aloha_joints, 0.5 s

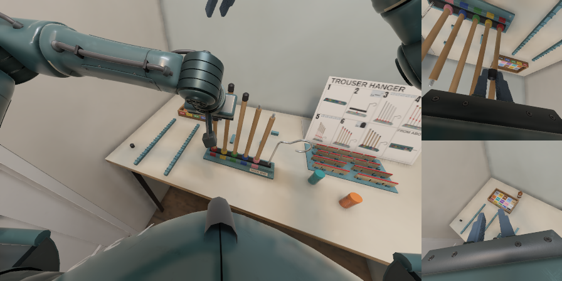R joints 109 17 -64 82 75 -85 -144, 554 11 1269, 65 37 -67, 49 -87 0, 27. L joints 112 22 -98 119 67 -80 -90, 455 6 1042, 64 -11 -76, 20 98 2, 17. Torso joints 359. Base. Head 3 46. Camera 110 4 1289, 70 3 -72, 5 -100 0
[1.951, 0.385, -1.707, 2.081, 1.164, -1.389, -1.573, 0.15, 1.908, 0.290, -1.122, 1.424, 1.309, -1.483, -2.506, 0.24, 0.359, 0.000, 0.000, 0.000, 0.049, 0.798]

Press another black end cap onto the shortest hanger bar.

[1.965, 0.183, -1.599, 1.907, 1.183, -1.203, -1.820, 0.00, 1.909, 0.289, -1.121, 1.421, 1.310, -1.483, -2.507, 0.24, 0.359, 0.000, 0.000, 0.000, 0.052, 0.796]
